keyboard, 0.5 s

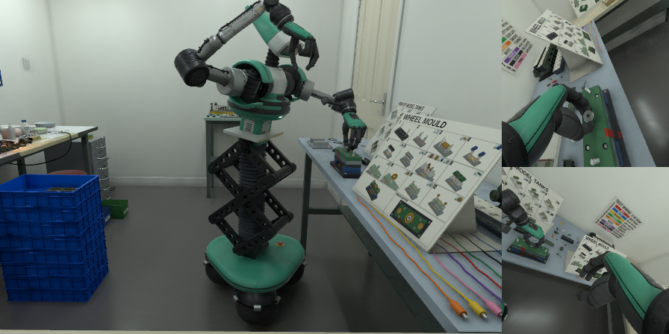R 167 -39 1137, 1 100 0, 97 -1 -25, 24, tips 15 27 125, 23 66 126, 6 67 125, -10 40 66, -21 39 59. L 398 260 1305, -5 100 -3, -27 1 96, 18, tips 15 -29 124, 24 -63 126, 7 -62 125, -11 -43 56, -22 -42 51. Base. Camera 1164, 0 26 97, 100 -2 0

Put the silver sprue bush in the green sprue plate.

R> x1 L> f8 s1 x15
